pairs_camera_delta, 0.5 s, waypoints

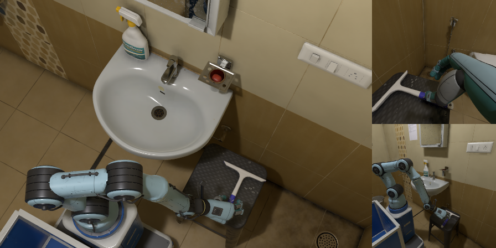R 187 321 1933, 33 -7 94, 89 36 -29, 44, tips 18 25 148, 28 86 149, 8 86 149, -12 48 78, -26 47 71. Camera 2456, 1 -38 -93

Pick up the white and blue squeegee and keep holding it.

position x=+5 y=+0 z=+17 rotation rx=-2.2 ry=-1.1 rz=+0.6 grip=+1 thumb thumb_x=+0 thumb_y=+0 thumb_z=+0 index index_x=+0 index_y=+0 index_z=+0 middle middle_x=+0 middle_y=+1 middle_z=+0 little little_x=+0 little_y=+0 little_z=+0
